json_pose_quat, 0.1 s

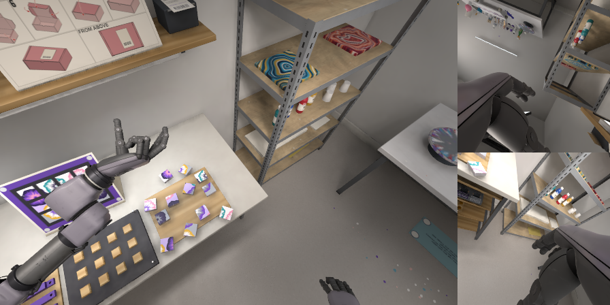R 214 -319 182, 0 -16 -99, 98 18 -3, 96, tips 15 -12 123, 26 105 124, 5 106 125, -16 106 122, -40 102 103. L 496 306 564, 93 5 38, -17 95 28, 96, tips 15 12 123, 26 -105 124, 5 -106 125, -11 -40 66, -27 -37 60. Base. Camera 228 14 956, 52 11 -85, 21 -98 0
{"right": {"position": [0.214, -0.319, 0.182], "rotation": [0.052, 0.637, 0.766, -0.063], "gripper": 0.096, "thumb": [0.015, -0.012, 0.123], "index": [0.026, 0.105, 0.124], "middle": [0.005, 0.106, 0.125], "ring": [-0.016, 0.106, 0.122], "little": [-0.040, 0.102, 0.103]}, "left": {"position": [0.496, 0.306, 0.564], "rotation": [0.816, 0.069, 0.555, 0.149], "gripper": 0.096, "thumb": [0.015, 0.012, 0.123], "index": [0.026, -0.105, 0.124], "middle": [0.005, -0.106, 0.125], "ring": [-0.011, -0.040, 0.066], "little": [-0.027, -0.037, 0.060]}, "base": [0.000, 0.000, 0.000]}

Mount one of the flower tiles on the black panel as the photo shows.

{"right": {"position": [0.213, -0.319, 0.182], "rotation": [0.052, 0.637, 0.767, -0.062]}, "left": {"position": [0.487, 0.317, 0.456], "rotation": [0.686, -0.056, 0.722, 0.073], "little": [-0.027, -0.037, 0.061]}}
